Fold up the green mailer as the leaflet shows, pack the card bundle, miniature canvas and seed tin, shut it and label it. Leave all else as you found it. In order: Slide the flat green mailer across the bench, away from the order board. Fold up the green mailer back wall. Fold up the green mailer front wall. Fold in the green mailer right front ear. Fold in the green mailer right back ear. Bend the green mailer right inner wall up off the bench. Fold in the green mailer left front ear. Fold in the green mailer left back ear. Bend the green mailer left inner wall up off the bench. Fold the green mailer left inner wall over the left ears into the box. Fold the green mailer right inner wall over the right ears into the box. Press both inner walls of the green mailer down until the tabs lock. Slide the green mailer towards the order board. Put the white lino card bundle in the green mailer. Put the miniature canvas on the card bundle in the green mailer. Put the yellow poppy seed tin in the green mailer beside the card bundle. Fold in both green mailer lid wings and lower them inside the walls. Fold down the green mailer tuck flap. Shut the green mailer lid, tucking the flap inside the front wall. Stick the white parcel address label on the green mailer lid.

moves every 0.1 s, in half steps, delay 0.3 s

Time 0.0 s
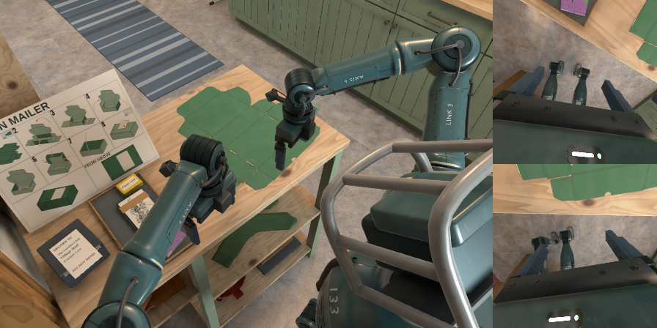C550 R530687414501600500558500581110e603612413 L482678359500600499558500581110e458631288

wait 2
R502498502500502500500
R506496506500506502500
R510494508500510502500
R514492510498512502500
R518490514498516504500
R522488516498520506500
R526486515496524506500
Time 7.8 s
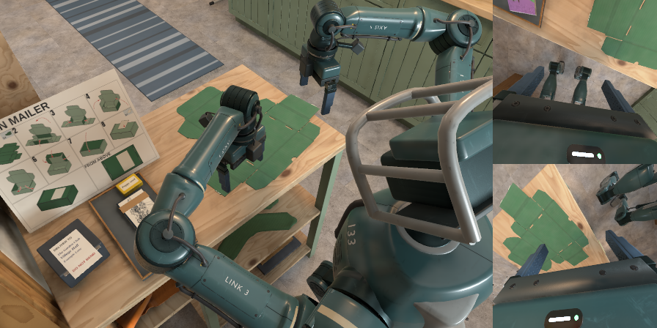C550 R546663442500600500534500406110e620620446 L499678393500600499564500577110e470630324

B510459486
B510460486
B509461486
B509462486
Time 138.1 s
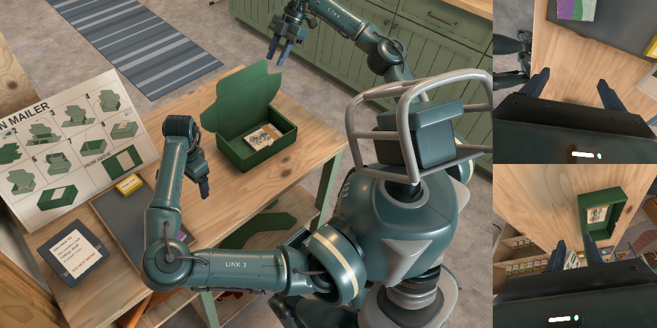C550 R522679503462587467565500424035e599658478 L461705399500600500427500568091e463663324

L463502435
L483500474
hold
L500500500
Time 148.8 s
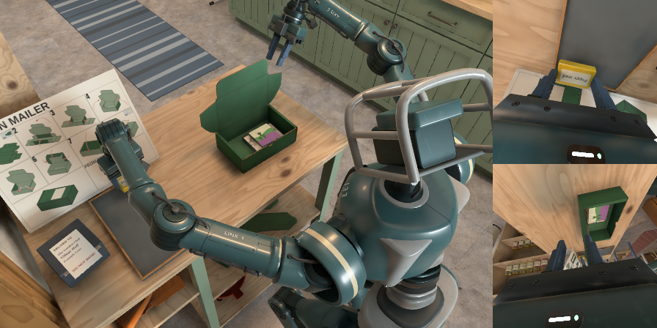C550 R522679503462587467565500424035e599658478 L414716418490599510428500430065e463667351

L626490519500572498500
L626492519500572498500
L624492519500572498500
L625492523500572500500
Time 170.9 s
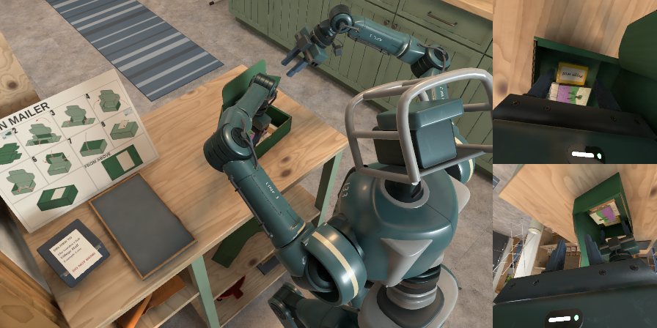C550 R531683497435576499531525408035e635669485 L496717456469595500428477565074e491649386

L487434444557470475492
L481448446559466471500
L479456454559464469495
L473466467557464469500
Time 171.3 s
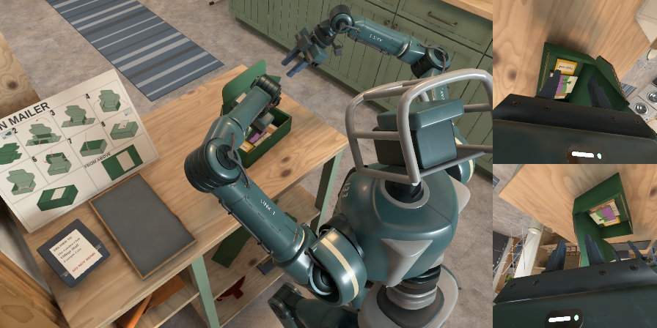C550 R532683497435576499531525408035e635669485 L495698446471591530422459547048e485636364

L468476479557464469495
L464488491557466471500
L468494497547470475500
L480498500528482483500e489522472
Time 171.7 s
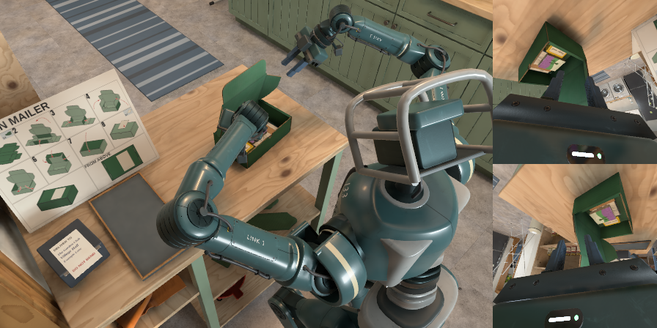C550 R532683497435576499531525408035e635669485 L489689438477577560406466508037e476639337

hold
L498500500
hold
hold
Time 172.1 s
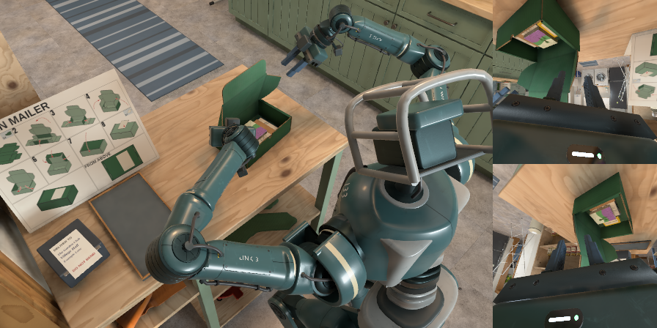C550 R531683497435576499531525408035e635669485 L484688437476561576403482484036e471647325

hold
R480524498500500500490 L492518522500498500490
R460548497498500500478 L483538544500498500478
R452558499 L479546552
R460548499500500500479 L483538544500500498477
R476528499 L491522528
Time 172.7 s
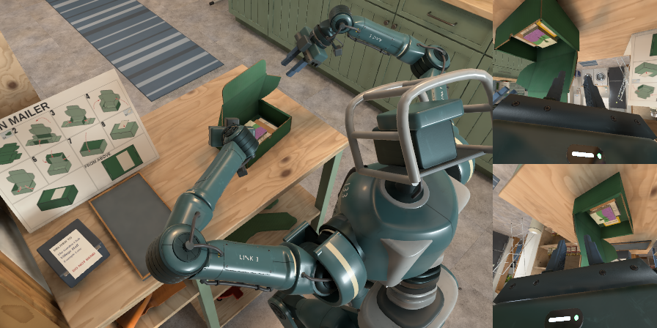C550 R530684497435576500531526408029e634670485 L484689438475560576403482483032e471647326

R488514500 L496510514
R494510500 L500506506
R496510498498502498500 L502506504500498500500
R498510492496516502500 L506506504500488496500e506488516
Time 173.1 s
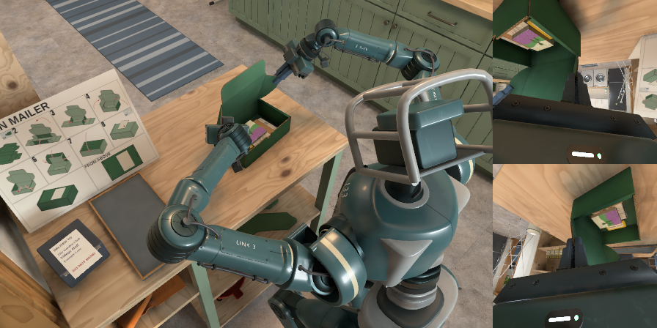C550 R522693497435576499531525408003e629673486 L480697447475561575403482483003e469648336

R500512488492534504500 L510506504504478494500
R500512484488548508500 L512506506506468492500
R500512482486556508500e512480494 L514508506506464492500
R498512480484558508500 L514508508506460490500
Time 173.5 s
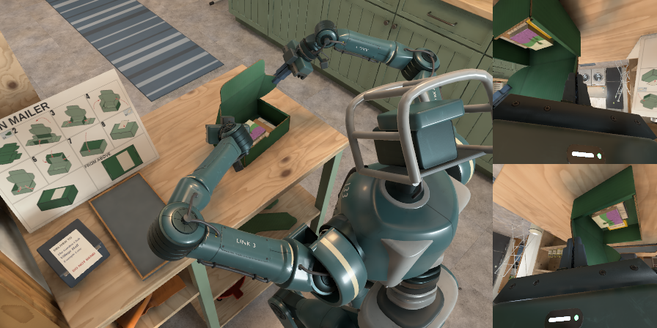C550 R522694497434575502525525407002e630673486 L480697448472560575404483478002e470648337

R496512480484562510500 L512506508508458490500e527478563
R494510482484562508500 L510506510508458490500e529478563
R494510482484560508500 L510506510506458490500e531482563
R492510484484560508500 L508506510506458490500e531488561
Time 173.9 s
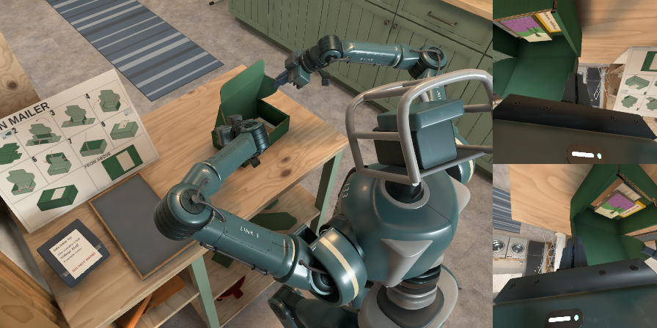C550 R522694493433571522487517402002e633669485 L483697449456557570412489454002e472645347

R492510488484558508500 L506506510506460490500e529492557
R492508490484550508500 L504506508506464492500e527496549
R494508494486542506500 L502506506504470492500e523498542
R496508498490532502500 L500506504502478494500
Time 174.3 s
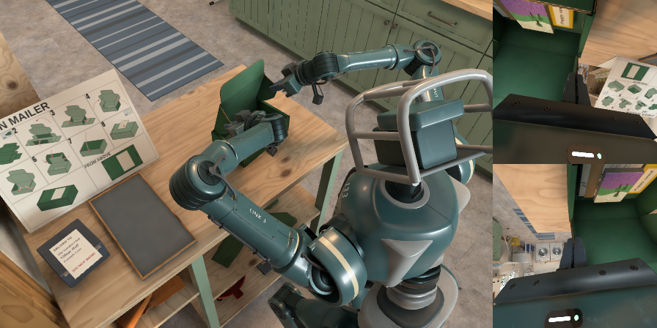C550 R521695489441568543446505416002e625665484 L486697451441556558429498430002e479641360

R498508500492520500500 L498506500500486496500
L496506498500492498500
hold
L494506498498496498500
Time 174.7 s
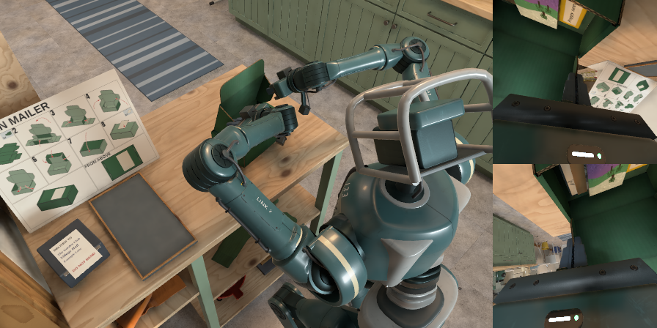C550 R519695487451568554424496435002e616661483 L487697453433556548444504417002e484640368

hold
hold
R506512500502504504500 L500510494504498506500
R510516496510504512500 L504514492512496514500
R514522494516502520500 L506522488518496522500
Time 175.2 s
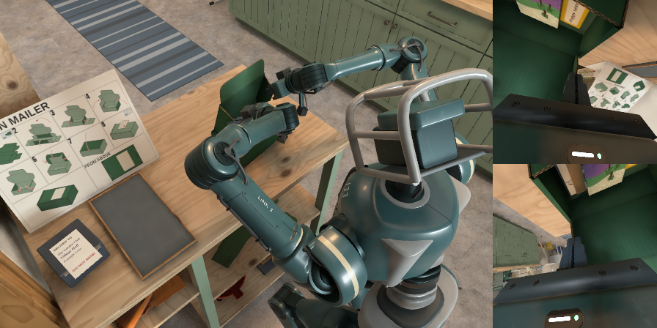C550 R518695487452568555422495438002e615661483 L487697453432556547446505416002e484640369

R518526494521502524500 L508524486521496526500
R518530494523500526500 L508528486523500528500
R516530496523500526500 L504528488521500530500
R516530498525496523500 L502528488519502530500e527518547
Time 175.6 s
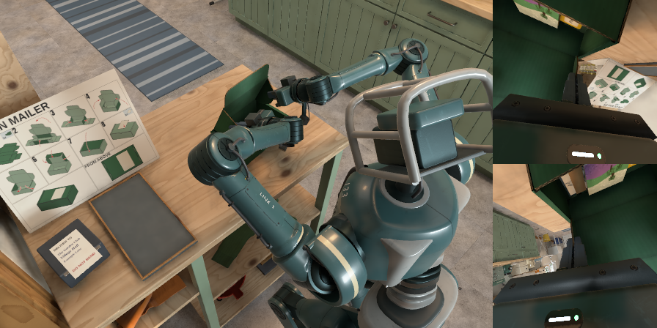C550 R520698485445555562423493437002e617663484 L489700451426543552445508417002e486641372

R514528498524494519500e512528506 L500526488515504530500e525518543
R510520496518494512500e502486496 L498518490508504522500e519514530
R506514498508498506500e488436482 L496510492504502512500
R496514484502494504500e457378455 L496506494502500508500
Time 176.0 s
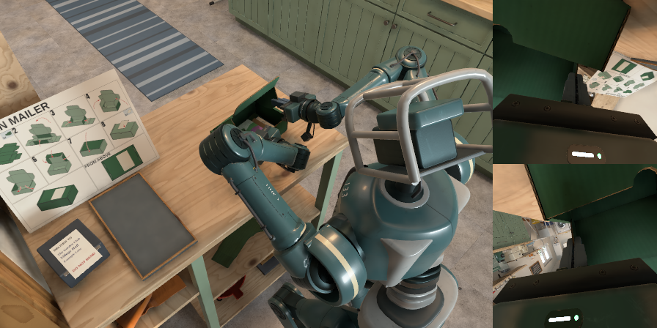C550 R523703483434532568426492433002e620671486 L491706449422518560441509420002e490644381

R500514490504496502500e430334416 L496506496502500508500
R508510504504498500500e430348402 L498506500502500506500
R510508510502500498500e450400417 L500504500500502504500
Re469448449
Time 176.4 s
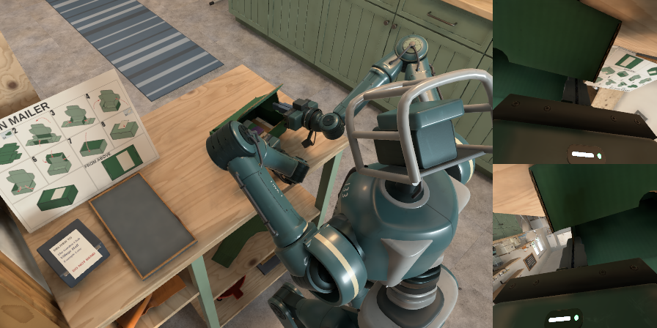C550 R523705482431522569429493430002e617659482 L491708448422507562438506422002e493646385

R506504504 L498500500
hold
R504504504
R504504504498502500513
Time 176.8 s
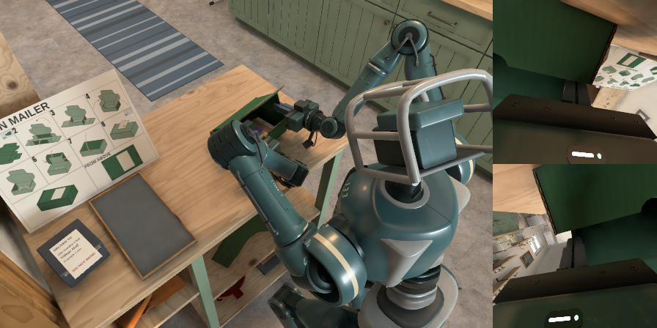C550 R524706483430519568430496429002e605637466 L491708448423505564436505423002e493647386

hold
R502504502
hold
R498500498498500500503
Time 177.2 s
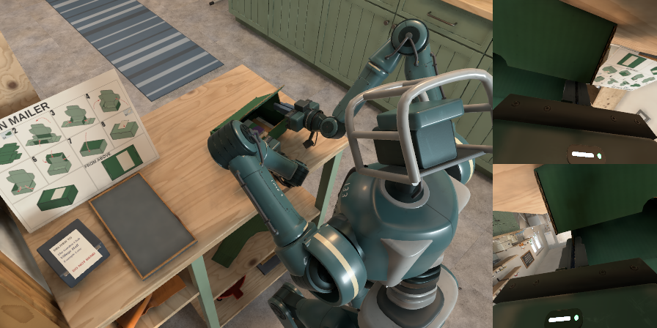C550 R525706483430520569429496430008e605636465 L491708448423505564436505423002e493647387

R506498494500500498500
R516494486504498496503
R536488487496494486500e558480497
R556480495481494472503e616472493
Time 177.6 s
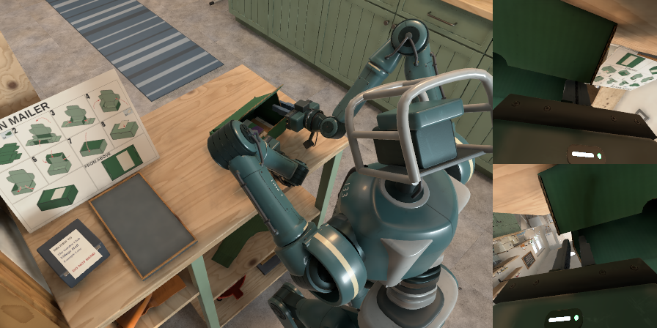C550 R525706483430521569429495430018e605636466 L491708448423505563437505422002e493647386

R558474503471498465500e638472485
R544476509465500465500e615480475
R530476517463502467504e583482468
R526468513461508475500e557486471
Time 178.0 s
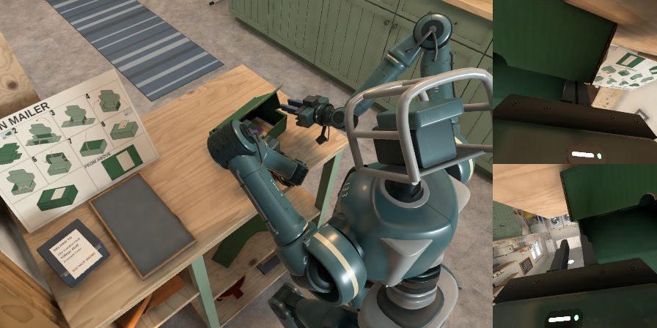C550 R533703481432535565431499428024e617632465 L491708448423505563437505422002e493647386

R522458504462516481500e540496485
R520452498460522485505e528512505
R522444494454530487500e517524524
R522436488448536487504e501530532
